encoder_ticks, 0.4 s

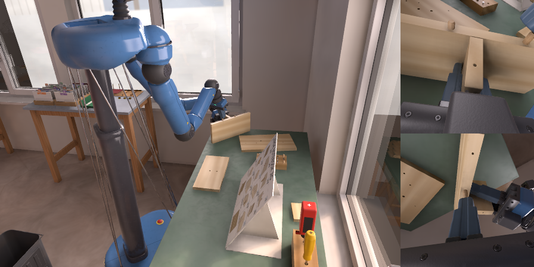R joints -33 17 105 -5 -98 9, 524 53 956, 38 15 -91, -38 92 -1, 0. L joints 8 24 58 65 -90 -99, 578 81 869, 6 -90 -42, -100 -7 0, 19. Torso joints 695. Base. Camera -265 -1304 1648, 38 81 -46, 89 -45 -6
1672,2244,3237,1994,928,2150,0,2138,2320,2709,2784,1021,925,19,695,0,0,2048

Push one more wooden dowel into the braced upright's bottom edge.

1673,2233,3196,1996,970,2153,0,2139,2323,2706,2786,1020,923,0,694,0,0,2048
